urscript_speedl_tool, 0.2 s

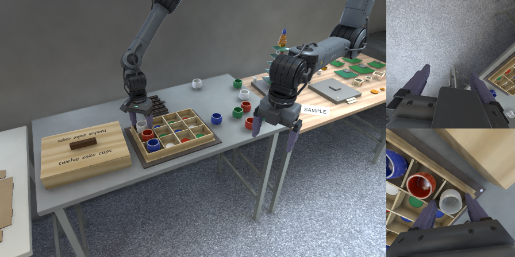R -224 714 966, 0 100 1, -95 0 32, 66. L 223 502 607, 0 100 0, -78 0 62, 94. Base. Camera 770, 0 61 79, 100 0 0

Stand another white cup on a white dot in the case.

speedl(in_tool([-0.001, 0.000, -0.007, 0.00, 0.00, 0.00]), a=5) # right
rq_move(76) # right
speedl(in_tool([0.000, 0.000, 0.000, 0.00, 0.00, 0.00]), a=5) # left
rq_move(0) # left
set_base([0.000, 0.000, 0.00])
